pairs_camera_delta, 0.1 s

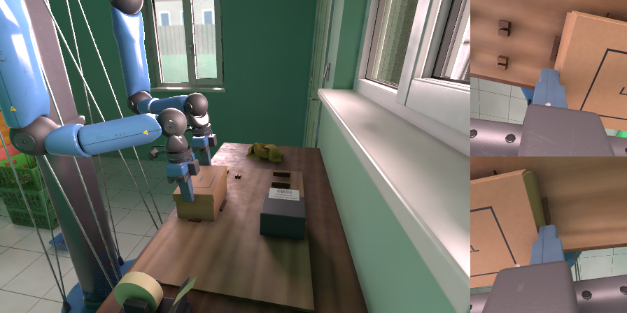R -135 118 721, 11 91 41, -18 42 -89, 0. L -101 33 898, 11 90 42, -18 44 -88, 0. Base. Camera 1282, -1 -92 -38

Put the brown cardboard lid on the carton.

R: position x=+4 y=-1 z=+5 rotation rx=-0.2 ry=-0.9 rz=+1.4 grip=+1 | L: position x=+4 y=+4 z=+2 rotation rx=-1.2 ry=-0.7 rz=+1.6 grip=+1 | base forward=+0 left=+0 turn_left=+0.0
